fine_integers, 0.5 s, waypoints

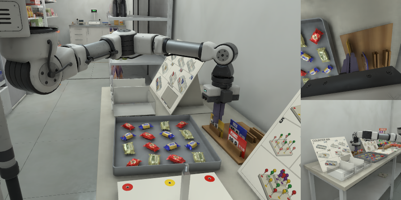R 776 -113 909, 0 -1 -100, 97 -23 0, 1. Base. Camera 228 -662 1247, 44 83 -35, 89 -46 2
77636,-11323,90889,24575,19462,-139,95,0,0,0

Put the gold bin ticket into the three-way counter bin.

75620,-8541,95837,24643,19424,-89,41,-6,3,0
